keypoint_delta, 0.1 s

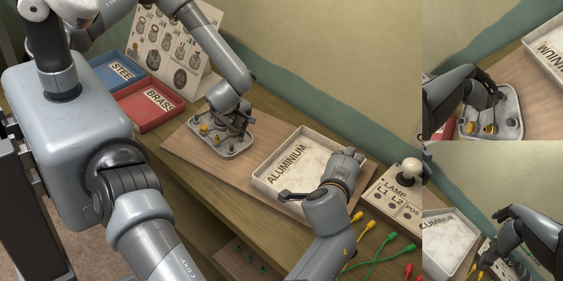R 307 774 633, 31 85 42, 37 -52 77, 96, tips 17 -13 122, 29 106 123, 6 107 125, -18 107 121. L 101 900 923, -1 100 1, -46 1 -89, 3, tips 16 -36 123, 25 -62 125, 6 -48 121, -14 -43 56. Camera 969, 1 72 70, 100 -2 0

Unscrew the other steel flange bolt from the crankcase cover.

R500500500t500500500i500500500m500500500r500500500 L502499499509500502489500499t505486495i499511496m500500500r500501501
